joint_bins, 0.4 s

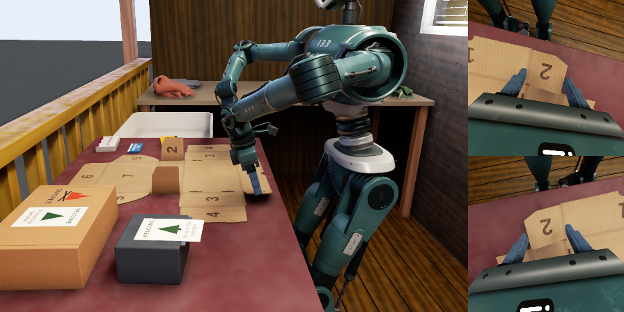R joints 87 49 -111 118 95 -72 67, 313 -173 46, -28 9 -96, 4 100 8, 74. L joints 93 48 -117 115 99 -71 58, 329 188 47, -29 -5 -95, 6 100 -7, 74. Torso joints 449. Base. Camera 523 1174 476, -12 -94 -33, -99 13 1

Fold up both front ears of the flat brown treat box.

142 135 138 154 123 151 158 162 141 139 139 154 127 151 151 163 122 128 128 128
